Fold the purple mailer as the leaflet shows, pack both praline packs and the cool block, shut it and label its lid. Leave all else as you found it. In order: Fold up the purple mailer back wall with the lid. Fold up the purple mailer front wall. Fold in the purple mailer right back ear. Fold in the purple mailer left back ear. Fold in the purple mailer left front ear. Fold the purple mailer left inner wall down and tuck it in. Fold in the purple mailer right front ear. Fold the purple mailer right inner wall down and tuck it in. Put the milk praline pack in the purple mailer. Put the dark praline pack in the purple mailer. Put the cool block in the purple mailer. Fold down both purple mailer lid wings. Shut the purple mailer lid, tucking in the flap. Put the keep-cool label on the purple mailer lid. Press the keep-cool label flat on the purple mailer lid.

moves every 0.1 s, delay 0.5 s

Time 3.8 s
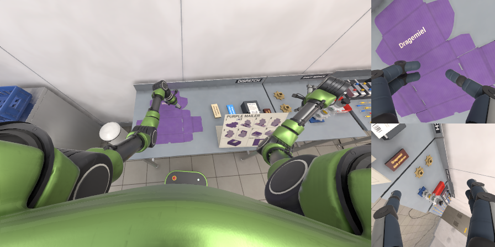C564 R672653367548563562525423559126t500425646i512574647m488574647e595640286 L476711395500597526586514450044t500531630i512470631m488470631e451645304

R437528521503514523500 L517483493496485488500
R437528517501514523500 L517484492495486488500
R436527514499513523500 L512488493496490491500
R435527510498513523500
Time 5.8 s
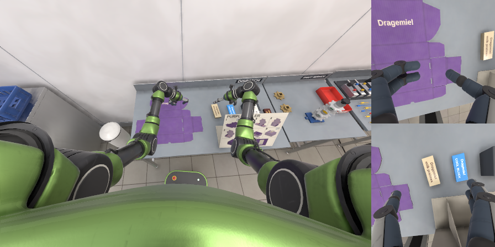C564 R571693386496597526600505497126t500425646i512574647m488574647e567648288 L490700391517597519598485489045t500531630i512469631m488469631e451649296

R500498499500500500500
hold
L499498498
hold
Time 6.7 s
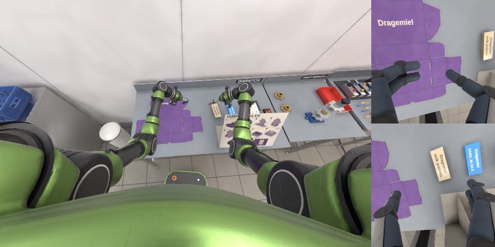C564 R564695385491597521599510495126t500425646i512574647m488574647e566649288 L490700391517597519598485489045t500531630i512469631m488469631e451649296

B500535516
R492498499 B500547521
B500556525
B499560526
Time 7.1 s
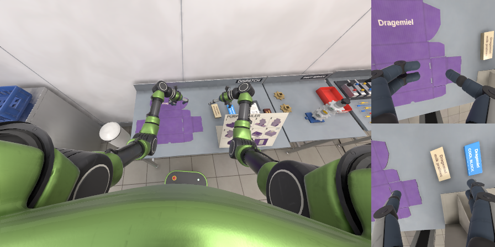C564 R564695385491597521599510495126t500425646i512574647m488574647e566649288 L489700391517597519598485489045t500531630i512469631m488469631e451649296

B499558526
B499551523
B500542519
B500529514
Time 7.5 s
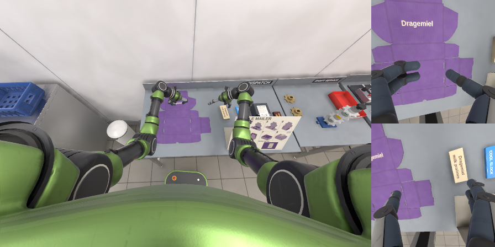C564 R562695385491597521599511495126t500425646i512574647m488574647e567649287 L488700391517597519598485489045t500531630i512469631m488469631e452649296

B500514507
hold
hold
hold
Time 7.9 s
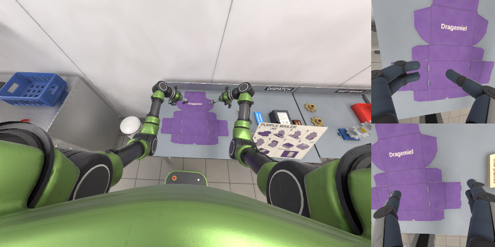C564 R565695384492597521599509495126t500425646i512574647m488574647e571649286 L491700390518597519598484489045t500531630i512469631m488469631e456650295

hold
hold
B500500500
R498501499 L498502499
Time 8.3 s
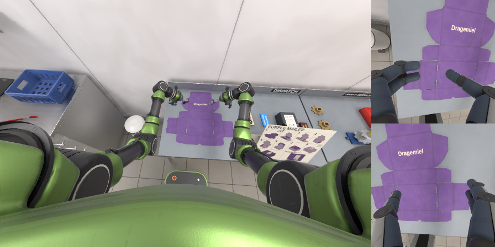C564 R565695384492597521599510495126t500425646i512574647m488574647e568649288 L491700391518597519598484489045t500531630i512469631m488469631e453649296

R501507499e500507502 L501507499e500507502
R502515499e500515502 L502515499e500515502
R501524499e500523502 L501523499e500523502
R500530499e500526502 L500530499e500526502
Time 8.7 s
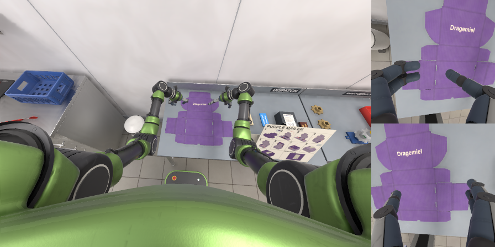C564 R564695385491597521599510495126t500425646i512574647m488574647e566649288 L489700391517597519598485489045t500531630i512469631m488469631e451649296

R499532499e500527502 L499532499e500527502
R499531499e500527502 L499532499e500527502
R499529499e500527502 L499529499e500527502
R500527499e500527502 L500527499e500527502
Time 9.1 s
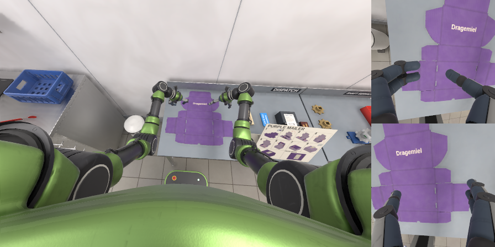C564 R564696385491597521599510495126t500425646i512574647m488574647e566648288 L489700391517597519598485489045t500531630i512469631m488469631e451648296

R500526499e500527502 L500526499e500527502
R500527499e500527502 L500526499e500527502
R500527499e500527502 L500527499e500527502
R499527499e500527502 L499527499e500527502
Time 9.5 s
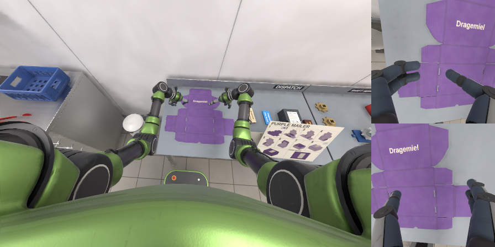C564 R564697385491597521599510495126t500425646i512574647m488574647e566648288 L490702391517597519598485489045t500531630i512469631m488469631e451648296

R499526499e500527502 L499527499e500527502
R499524499e500527502 L499524499e500527502
R500519499e500526502 L500519499e500526502
R500512499e500518502 L500511499e500518502
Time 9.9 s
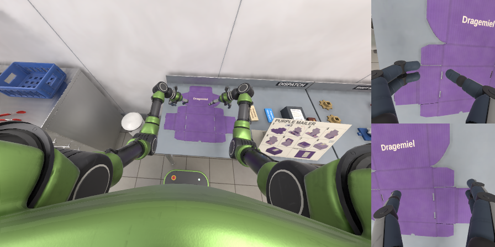C564 R564697385491597521599510495126t500425646i512574647m488574647e566648288 L490702391517597519598485489045t500531630i512469631m488469631e451648296

hold
hold
hold
R499508498 L499509499
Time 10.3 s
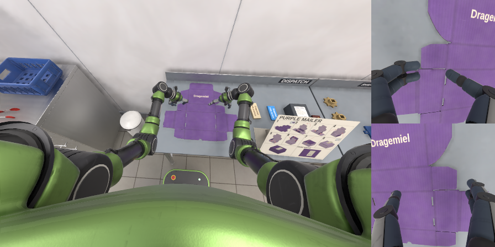C564 R564697385491597521599510495126t500425646i512574647m488574647e566648288 L489701391517597519598485489045t500531630i512469631m488469631e451648296

R498516498 L499518499
R497523498 L498525500
R497525499 L498526500
R498523499 L498523500
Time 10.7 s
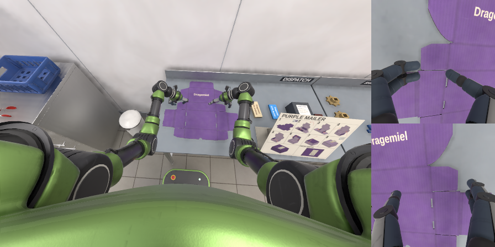C564 R564695385491597522599510495126t500425646i512574647m488574647e566649288 L490699391517597519598485489045t500531630i512469631m488469631e451649296

R499520498 L499520499
R497513497 L501513497
R496507495 L503507495
R495502491 L503502490
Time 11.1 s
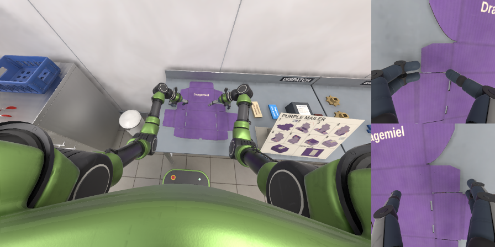C564 R564700385491597521599510495126t500425646i512574647m488574647e566649288 L489705391517597519598485489045t500531630i512469631m488469631e451649296

R497500486 L501502486
R497500480 L500502479
R498500475 L499502474m500499502
R498500469m500498501 L498501467
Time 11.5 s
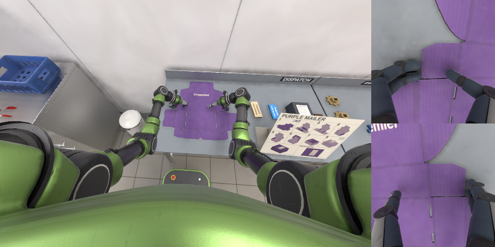C564 R563706384491597521599510495126t500425646i512574647m488574647e566649287 L489711391517597519598485489044t500531630i512469631m488470630e451649297

R497500464 L497501462m500498502
R497500461m500497501 L497502459m500498502
R497500460 L497502458m500497502
R497500460m500497501 L497502458m500497503
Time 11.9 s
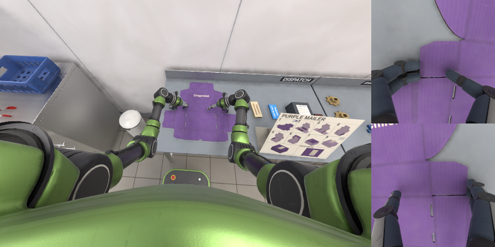C564 R562707380492597522599510495126t500425646i512574647m488575646e565651284 L490711387517597519598485489044t500531630i512469631m488470629e451651294

R497500461m500497501 L497502458
R497500464 L498502462
R498500470m500497502 L498502468
R498500477 L498502475m500497503
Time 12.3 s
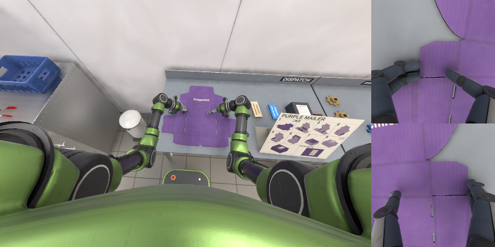C564 R561707369492597522599510495126t500425646i512574647m488575646e563655274 L489711376517597520598485489044t500531630i512469631m488471630e450655283

R499500484m500496502 L499503482
R499500490m500496501 L499503488m500496502
L499502493
R501494499 L498496497
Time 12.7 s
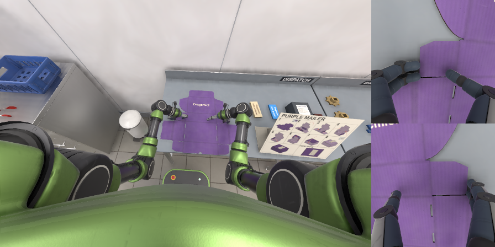C564 R560707357492597522599510495126t500425646i512574647m488575646e560658262 L488711364517597520598485489044t500531630i512469631m488470630e448658271

R502487503 L498489502
R498480514501501499500m500497501 L499484514498500500500
R492478525502501498500m500501500 L502482529497500500500m500499500
R483485538504502496500m500502499 L504490543494500500500m500502499
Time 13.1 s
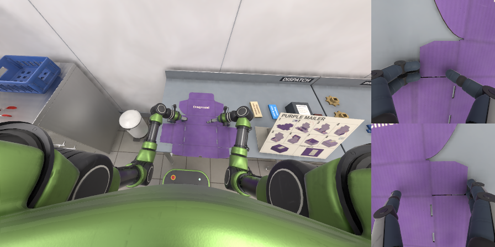C564 R560706352492597522599510495126t500425646i512574647m488574647e559659257 L488711360517597519598485489044t500531630i512469631m488470630e447659266

R477494547505502496500 L506500553493500500500
R472501551506502495500 L506504559491500501500m500502499
R470504551506502495500m500501500 L507502561491500501500
R467504549507501494500 L506495561490499501500m500501499
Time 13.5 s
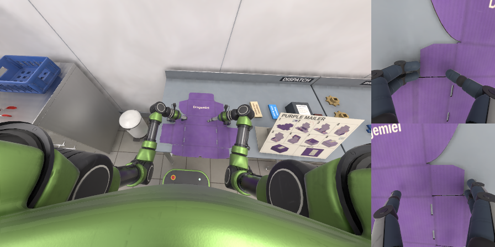C564 R560703354492597522599509494126t500425646i512574647m488571647e559659258 L487708361517597518598485489046t500531630i512469631m488467632e447659266

R465503547508501495500 L506490557490499501500
R464506543508501495500 L504489540492500500500
R466509538507500496500 L502492521496500500500
R475513525505500497500
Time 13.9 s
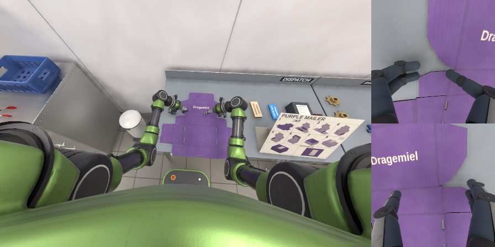C564 R553701369497596526600505493126t500425646i512574647m488573647e559657267 L489708378516598510598484490045t500531630i512469631m488469631e450654285

R486515512
R495516503 L500499498
R499516500
R500512500501500500500
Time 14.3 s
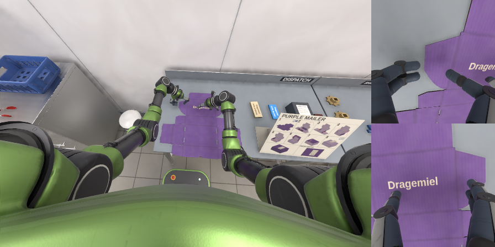C564 R543703385504594534600499491126t500425646i512574647m488574647e557654277 L491705395516599499598484492045t500531630i512469631m488469630e453640310

hold
hold
Rm500498501
hold
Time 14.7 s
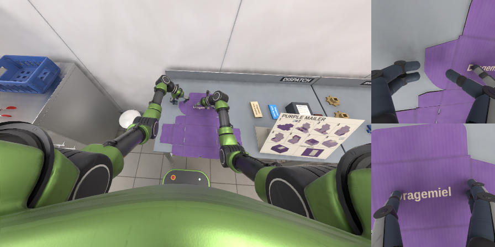C564 R538708390506593537600497491126t500425646i512574647m488574647e555653281 L491705396516599499598484493045t500531630i512469631m488469630e454638313

Rm500497501
hold
Rm500496501
L501500500
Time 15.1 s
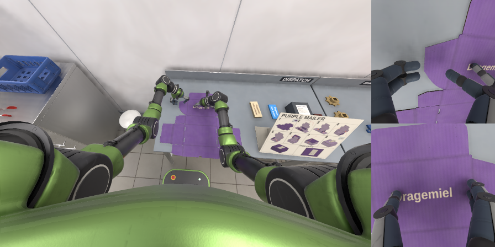C564 R538708391506592538600497491126t500425645i512574647m488576646e555653283 L492705396516599499598484493045t500531630i512469631m488469630e454638314

Rm500495502
hold
Rm500494503
L500500500
hold
Rm500493503
L500505501
L501514502
Rt500501501m500492503 L502520502
L503520502
L502515501
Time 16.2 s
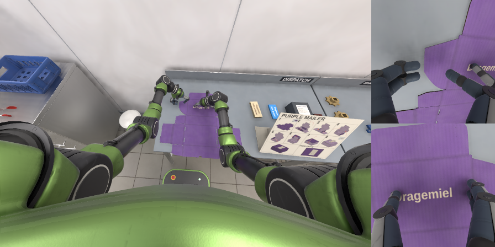C564 R538708391506593537600497491126t500424645i512574647m488576646e555653283 L492705396516599499598484493045t500531630i512469631m488469630e454638314

Rm500492503
Rt500502500 L504503500
Rm500491503 L511503499
L514503498
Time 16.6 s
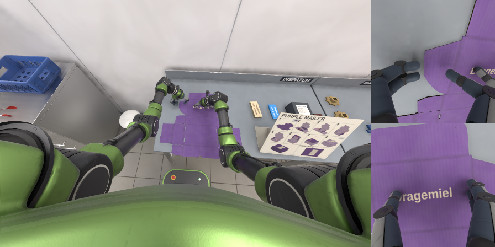C564 R538708391506593537600497491126t500424645i512574647m488575646e555653283 L492709397516599499598484493045t500531630i512469631m488469630e454637315

L512503498m500500501
Rt500502501m500490504
L505503498
Rm500489504 L504502498i500503502m500503502
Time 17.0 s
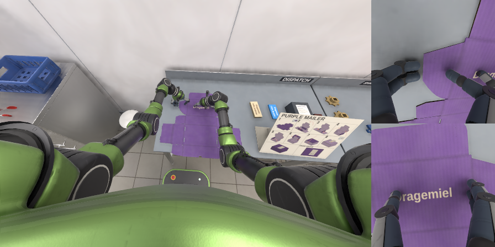C564 R538708391506592538600497491126t500424645i512574647m488575646e555653283 L493712397516599499599484493044t500531630i512470630m488470630e455635317

Rt500502501m500488504 L504500498i500504502m500504502
L504499498i500505501m500505501
Rm500488504 L504499498499501497500m500506500
Rm500488504 L503498498499501496500i500507499m500507500
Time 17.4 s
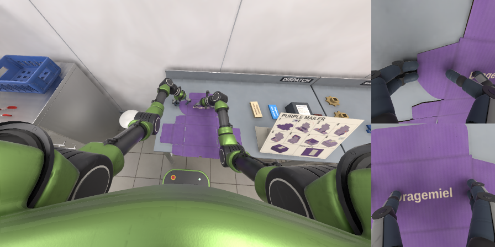C564 R538708391506592538600497491126t500425645i512574647m488576646e555653283 L496712398515599499599485493047t500531630i512467630m488466630e456635318

Rm500487505 L503497498499501495500m500508499
L503495498500500494500i500508499m500508499
Rt500503502 L504493498499500492500i500508498m500508498
Rm500486505 L504491499499500491500i500509498m500509498
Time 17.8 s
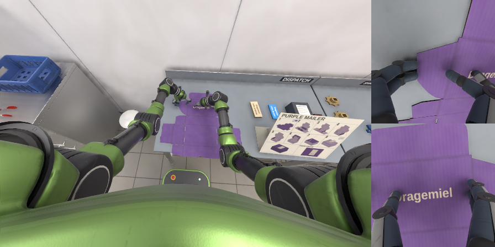C564 R538708391506592538600497491126t500424645i512574647m488576646e555653283 L496711397515599499599485493048t500531630i512466632m488466632e456635317

R501508498 L504489499499500490500i500509497m500510497
Rm500485504 L505488499500500492500i500510497
L506488498500500494500i500510497
L508488498i500510497m500510497
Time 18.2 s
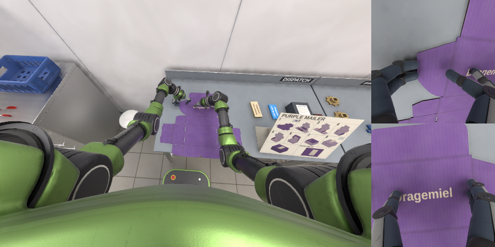C564 R538708391506593537600497491126t500425645i512574647m488576646e555653282 L496710397520598499598480492048t500531630i512466632m488466632e455635317

Rm500485505 L509488498i500510497m500510497
Rm500484505 L510488498i500510497m500510497
Rt500502500 L511488497i500510497m500510497
L514487497i500509497
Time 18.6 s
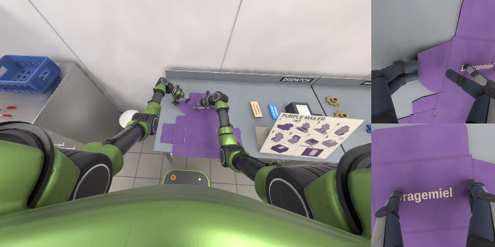C564 R538708391506592538600497491126t500425646i512574647m488576646e555653282 L496707397529596498595471493047t500531630i512467632m488467632e453635317

L516484497
Rm500483506 L519484497
L522485497i500503500m500504501
R500503498 L513492497500499500500i500501501m500501502
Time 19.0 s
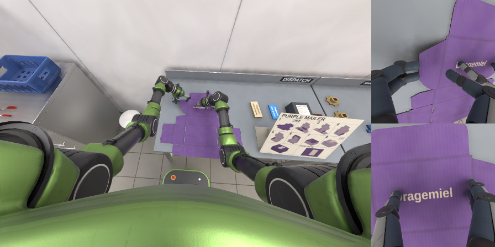C564 R539708391506592538600497491126t500425646i512574647m488575646e555653282 L497703397530595498595470493044t500531630i512470630m488470630e453636316

R500496498m500483505 L496501498503496502500i500498502m500499502
R500485490502500496500m500483505 L480513498505492504500i500494502m500498502
R500474476506502487500 L471524495507488505500i500494502m500497502
R500467458513505479500t500499500m500498500 L473530490508486504500i500495502m500496502
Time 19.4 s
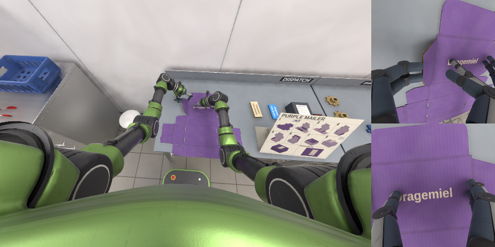C564 R538708391506592538600497491126t500425645i512574647m488575646e555653282 L501697397531595498595469493038t500531630i512476628m488476628e454637314

R500468443519510475500m500511497 L483530484509486504500i500497501m500496501
R499476433523513478500m500514496 L493525483508489503500
R497486429525514483500 L499516487505493502500m500498500
R496496428525511489500m500506498
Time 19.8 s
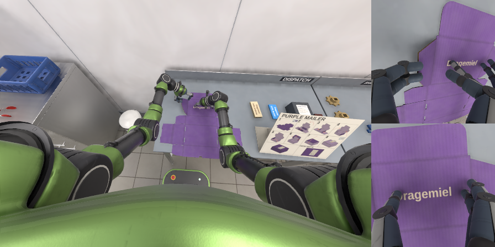C564 R538706389509592538599494491124t500426646i512574647m488562650e554653281 L499698396528596502596472496040t500531630i512474630m488474630e454640310

R494504428524506494500 Lm500499500
R494508427522501497500
R493508427521496500500
R492508426518491503500 L500499499
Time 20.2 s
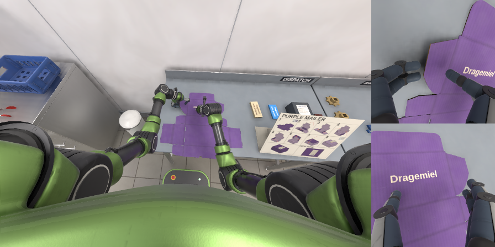C564 R539697372535578552594473478126t500425646i512574647m488570648e553659259 L494707392523596515597476508044t500531630i512470631m488471631e452648299

R490508427515488507500
R489511429511486510500
R489516434507485512500
R491521447504487510500
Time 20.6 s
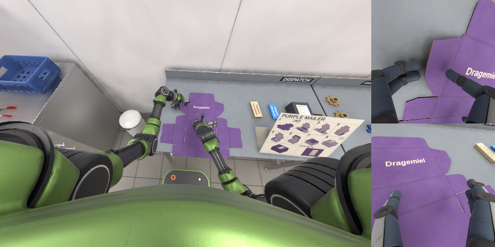C564 R537697350545559567589473464126t500425646i512574647m488574647e562659230 L494709392522596516597476510044t500531630i512470631m488470631e452650296

R495523467502491507500
R497522484
R498520494
R498515498
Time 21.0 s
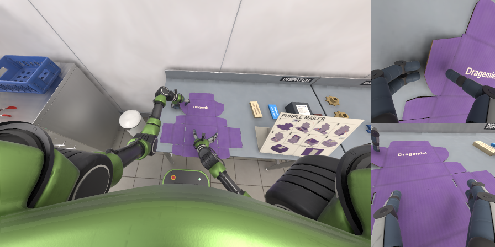C564 R533699327532550581595486472126t500425646i512574647m488574647e579651211 L494709392522596516597476510044t500531630i512470631m488470631e452650297

hold
hold
Rt500498499
R501507498498501499500m500497501
